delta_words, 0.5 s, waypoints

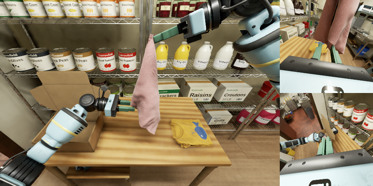R 57 59 372, -86 42 30, 33 0 95, 2. L -36 364 388, 99 10 0, 0 0 -100, 28. Base. Head 0 36. Camera 1440, 0 59 81, 100 0 0

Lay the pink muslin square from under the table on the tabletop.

R right 0 close 1 L right 30 down 1 near 1 close 2 B500500500 E500501
